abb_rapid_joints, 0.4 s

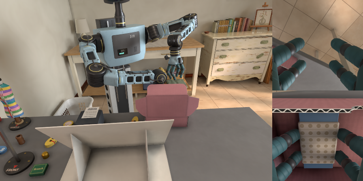R joints 70 18 -90 87 68 -85 17, 465 -26 791, 5 -4 -100, 59 81 0, 47, tips 18 -30 130, 19 33 131, -19 32 131, -19 -30 131. L joints 122 63 -124 138 89 -74 -18, 358 200 920, 11 0 -99, 0 100 0, 35, tips 18 25 131, 19 -26 131, -19 -25 131, -19 26 131. Torso joints 658. Base. Camera 1027 -490 1332, -76 45 -47, 53 84 -6
T_ROB_R: MoveAbsJ [70.4,17.5,-89.8,86.8,67.8,-84.7,16.9], vmax, fine, tool0;
T_ROB_R: g_MoveTo 46.7;
T_ROB_R: Set_thumb [18.4,-30.0,130.4];
T_ROB_R: Set_index [18.6,32.9,130.9];
T_ROB_R: Set_middle [-18.6,32.4,130.9];
T_ROB_R: Set_ring [-18.6,-30.5,130.6];
T_ROB_L: MoveAbsJ [121.8,62.6,-124.0,137.9,89.3,-74.0,-18.3], vmax, fine, tool0;
T_ROB_L: g_MoveTo 34.8;
T_ROB_L: Set_thumb [18.3,25.5,131.3];
T_ROB_L: Set_index [18.6,-25.6,131.1];
T_ROB_L: Set_middle [-18.6,-25.3,131.3];
T_ROB_L: Set_ring [-18.6,25.6,131.2];
Set_torso [657.9];
Set_base [0.0,0.0,0.0];

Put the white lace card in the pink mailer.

T_ROB_R: MoveAbsJ [70.1,17.2,-91.3,85.8,67.4,-82.6,16.8], vmax, fine, tool0;
T_ROB_R: g_MoveTo 31.7;
T_ROB_R: Set_thumb [18.3,-20.3,128.3];
T_ROB_R: Set_index [18.6,16.1,127.4];
T_ROB_R: Set_middle [-18.6,14.6,127.1];
T_ROB_R: Set_ring [-18.6,-14.2,126.9];
T_ROB_L: MoveAbsJ [121.7,62.6,-124.1,137.9,89.2,-74.0,-18.3], vmax, fine, tool0;
T_ROB_L: g_MoveTo 34.9;
T_ROB_L: Set_thumb [18.3,25.6,131.3];
T_ROB_L: Set_index [18.6,-25.6,131.4];
T_ROB_L: Set_middle [-18.6,-25.4,130.6];
T_ROB_L: Set_ring [-18.6,25.9,131.2];
Set_base [0.0,0.2,0.0];
